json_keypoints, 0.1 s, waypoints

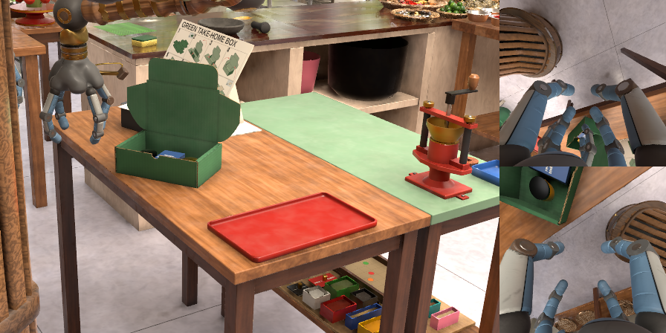R 528 115 133, 5 2 -100, -92 39 -4, 101, tips 0 -60 179, 60 0 179, 0 60 179, -60 0 179. L 476 301 167, 6 -16 -98, 29 95 -14, 50, tips 0 35 179, 35 0 179, 0 -35 179, -34 0 179. Base. Camera -909 -846 724, 87 32 -37, 36 -93 4
{"right": {"points": [522.6, 113.1, 253.1, 583.9, 91.8, 135.5, 472.5, 138.8, 131.1], "thumb": [0.0, -60.3, 179.3], "index": [60.0, -0.5, 178.8], "middle": [-0.3, 60.3, 178.8], "ring": [-60.2, 0.3, 179.2]}, "left": {"points": [468.8, 320.7, 284.8, 486.0, 334.0, 161.7, 465.8, 267.8, 171.6], "thumb": [0.0, 35.0, 179.0], "index": [34.8, 0.1, 178.7], "middle": [0.1, -34.5, 178.9], "ring": [-34.5, -0.3, 178.8]}, "base": [0.0, 0.0, 0.000]}

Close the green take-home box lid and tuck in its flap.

{"right": {"points": [536.3, 75.5, 263.7, 588.4, 58.0, 145.6, 495.1, 97.4, 142.1], "thumb": [0.0, -48.2, 179.3], "index": [49.2, -0.4, 178.8], "middle": [-0.3, 49.4, 178.8], "ring": [-48.3, 0.3, 179.2]}, "left": {"points": [501.9, 300.8, 285.3, 530.7, 317.0, 163.9, 497.0, 249.9, 170.4], "thumb": [0.0, 38.0, 179.0], "index": [37.8, 0.1, 178.7], "middle": [0.0, -37.5, 178.9], "ring": [-37.5, -0.3, 178.8]}, "base": [0.6, 0.2, 0.000]}
